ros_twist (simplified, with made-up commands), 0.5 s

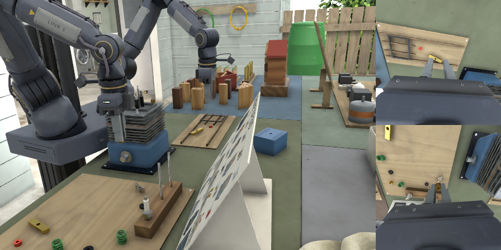R 407 -236 172, 1 0 -100, -36 93 0, 13. L 446 242 154, 0 0 -100, 22 -98 0, 26. Base. Camera 926 -806 462, -45 82 -34, 88 47 -5

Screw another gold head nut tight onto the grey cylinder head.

right_twist: {linear: {x: -0.066, y: 0.180, z: 0.117}, angular: {x: 0.00, y: 0.00, z: 0.60}}
right_gripper: {position: 0.000}
left_twist: {linear: {x: 0.000, y: 0.000, z: 0.000}, angular: {x: 0.00, y: 0.00, z: 0.00}}
left_gripper: {position: 0.026}
cmd_vel: {linear: {x: 0.000, y: 0.000}, angular: {z: 0.000}}
